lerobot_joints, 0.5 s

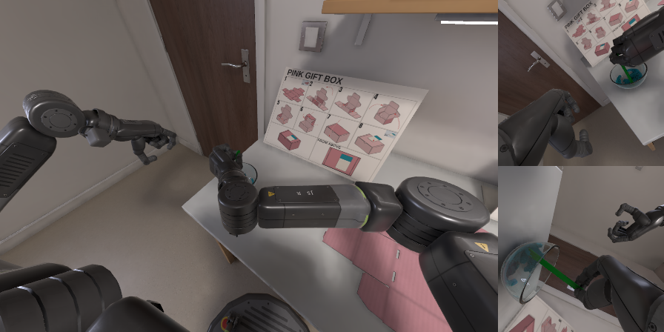R joints 89 -8 -92 106 5 -76 6, 452 234 939, 96 0 -29, 0 100 0, 0, tips 14 40 123, 22 51 125, 7 50 125, -10 43 56, -22 42 51. L joints 132 108 -99 124 93 -73 3, 368 432 953, 8 -2 -100, -96 26 -8, 22, tips 16 -21 107, 16 -73 108, 6 -44 74, -10 -40 66, -22 -39 59. Torso joints 188. Base. Head 24 38. Camera 147 39 1271, 61 32 -73, 40 -91 -6
{"right_j1.pos": 89.3, "right_j2.pos": -7.7, "right_j3.pos": -92.3, "right_j4.pos": 105.6, "right_j5.pos": 4.7, "right_j6.pos": -75.8, "right_j7.pos": 5.5, "right_grip.pos": 0, "right_thumb_x.pos": 14.5, "right_thumb_y.pos": 39.8, "right_thumb_z.pos": 123.2, "right_index_x.pos": 21.9, "right_index_y.pos": 51.1, "right_index_z.pos": 125.1, "right_middle_x.pos": 6.8, "right_middle_y.pos": 49.8, "right_middle_z.pos": 124.5, "right_ring_x.pos": -9.8, "right_ring_y.pos": 42.9, "right_ring_z.pos": 56.2, "right_little_x.pos": -22.0, "right_little_y.pos": 41.9, "right_little_z.pos": 50.7, "left_j1.pos": 132.4, "left_j2.pos": 107.7, "left_j3.pos": -99.0, "left_j4.pos": 124.0, "left_j5.pos": 92.6, "left_j6.pos": -72.9, "left_j7.pos": 3.0, "left_grip.pos": 23, "left_thumb_x.pos": 16.4, "left_thumb_y.pos": -21.1, "left_thumb_z.pos": 106.7, "left_index_x.pos": 16.4, "left_index_y.pos": -72.9, "left_index_z.pos": 108.1, "left_middle_x.pos": 6.4, "left_middle_y.pos": -43.7, "left_middle_z.pos": 73.8, "left_ring_x.pos": -9.9, "left_ring_y.pos": -40.4, "left_ring_z.pos": 65.9, "left_little_x.pos": -21.5, "left_little_y.pos": -38.7, "left_little_z.pos": 59.4, "t1.pos": 188.1, "forward.pos": 0.0, "left.pos": 0.0, "turn_left.pos": 0.0, "pan.pos": 23.9, "tilt.pos": 38.4}

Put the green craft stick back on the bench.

{"right_j1.pos": 90.3, "right_j2.pos": -1.5, "right_j3.pos": -92.6, "right_j4.pos": 111.9, "right_j5.pos": 5.1, "right_j6.pos": -76.0, "right_j7.pos": 6.0, "right_grip.pos": 0, "right_thumb_x.pos": 16.3, "right_thumb_y.pos": 65.7, "right_thumb_z.pos": 110.4, "right_index_x.pos": 19.8, "right_index_y.pos": 38.3, "right_index_z.pos": 119.8, "right_middle_x.pos": 4.4, "right_middle_y.pos": 35.8, "right_middle_z.pos": 115.6, "right_ring_x.pos": -9.9, "right_ring_y.pos": 43.1, "right_ring_z.pos": 56.1, "right_little_x.pos": -21.3, "right_little_y.pos": 41.1, "right_little_z.pos": 51.3, "left_j1.pos": 132.6, "left_j2.pos": 107.7, "left_j3.pos": -98.7, "left_j4.pos": 124.0, "left_j5.pos": 92.8, "left_j6.pos": -73.2, "left_j7.pos": 3.0, "left_grip.pos": 23, "left_thumb_x.pos": 16.3, "left_thumb_y.pos": -21.1, "left_thumb_z.pos": 106.7, "left_index_x.pos": 16.4, "left_index_y.pos": -72.9, "left_index_z.pos": 108.1, "left_middle_x.pos": 6.4, "left_middle_y.pos": -43.7, "left_middle_z.pos": 73.9, "left_ring_x.pos": -9.9, "left_ring_y.pos": -40.4, "left_ring_z.pos": 65.4, "left_little_x.pos": -21.3, "left_little_y.pos": -38.7, "left_little_z.pos": 59.4, "t1.pos": 186.6, "forward.pos": 0.0, "left.pos": -0.1, "turn_left.pos": 0.0, "pan.pos": 23.8, "tilt.pos": 38.4}
